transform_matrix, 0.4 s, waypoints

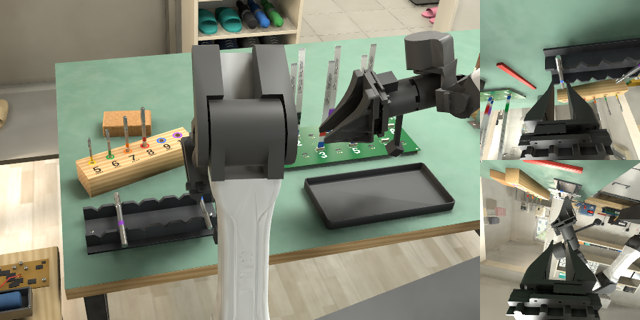R 418 -34 163, 26 94 -21, -96 24 -13, 25. L 460 171 54, 57 -10 -81, 19 98 1, 24. Camera -244 478 721, 71 -37 -60, -43 -90 5
right matrix: 0.073 -0.963 0.261 0.418 -0.231 0.238 0.943 -0.034 -0.970 -0.129 -0.205 0.163; gripper: 0.025
left matrix: -0.797 0.186 0.574 0.460 0.157 0.982 -0.100 0.171 -0.583 0.010 -0.812 0.054; gripper: 0.024

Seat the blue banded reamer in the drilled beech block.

right matrix: 0.074 -0.962 0.262 0.418 -0.231 0.240 0.943 -0.034 -0.970 -0.130 -0.205 0.163
left matrix: -0.800 0.187 0.570 0.462 0.157 0.982 -0.102 0.175 -0.579 0.008 -0.815 0.034
